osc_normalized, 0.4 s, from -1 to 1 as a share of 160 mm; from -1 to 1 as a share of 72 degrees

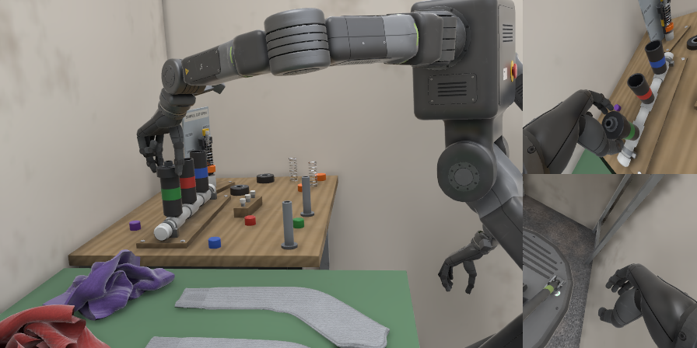R 59 -280 477, 0 0 -100, 100 0 0, 40, tips 15 20 124, 21 74 126, 4 75 125, -12 75 122, -28 77 109. L 528 407 955, 1 0 -100, -97 24 -1, 59, tips 15 -10 124, 24 -84 126, 6 -84 126, -10 -40 66, -22 -39 59. Base. Camera -281 1353 1180, 51 -84 -20, -86 -51 -6

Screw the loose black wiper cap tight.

[0.000, 0.000, 0.000, 0.000, 0.000, 0.000, 0.17, 0.000, 0.000, 0.000, 0.000, 0.000, 0.000, 0.000, 0.000, 0.000, 0.000, 0.000, 0.000, 0.000, 0.000, 0.000, -0.003, 0.000, -0.002, 0.002, 0.001, -0.012, -0.10, 0.001, -0.033, 0.000, 0.001, 0.026, 0.000, 0.000, 0.031, 0.000, 0.000, 0.000, 0.000, 0.000, 0.000, 0.000, 0.000, 0.000, 0.000]
